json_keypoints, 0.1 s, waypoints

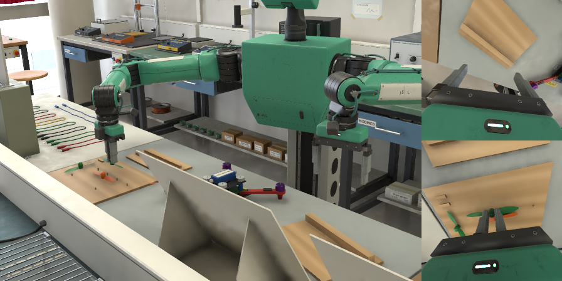R 577 -393 62, 0 0 -100, 24 97 0, 15. L 564 382 171, 0 0 -100, -3 -100 0, 110. Base. Camera 1688 824 680, -76 -56 -33, -58 81 -4
{"right": {"points": [576.9, -392.8, 181.9, 573.0, -409.6, 61.9, 581.4, -375.8, 61.9]}, "left": {"points": [564.3, 381.8, 291.1, 562.1, 317.3, 170.8, 566.5, 447.3, 171.4]}, "base": [0.0, 0.0, 0.000]}

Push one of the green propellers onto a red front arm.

{"right": {"points": [540.5, -327.0, 233.9, 536.8, -335.6, 113.9, 544.5, -317.2, 114.0]}, "left": {"points": [564.7, 383.7, 290.7, 561.2, 318.5, 170.8, 567.6, 448.3, 170.5]}, "base": [0.0, -0.1, 0.000]}
